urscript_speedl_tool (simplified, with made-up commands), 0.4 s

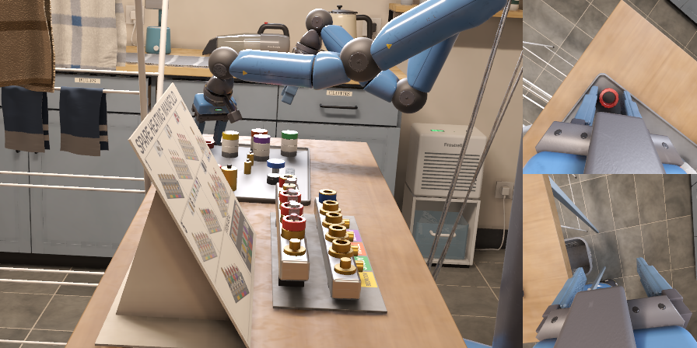R 92 385 2245, -34 94 1, 2 0 100, 94. L -114 451 1948, -18 90 39, 91 0 42, 44. Base. Camera 1338, 1 27 96, 100 -5 0

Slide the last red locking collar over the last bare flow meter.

right: speedl(in_tool([0.000, 0.000, 0.000, 0.00, 0.00, 0.00]), a=5)
right: rq_move(0)
left: speedl(in_tool([-0.004, -0.001, 0.010, 0.00, 0.00, 0.00]), a=5)
left: rq_move(245)
set_base([0.000, 0.000, 0.000])
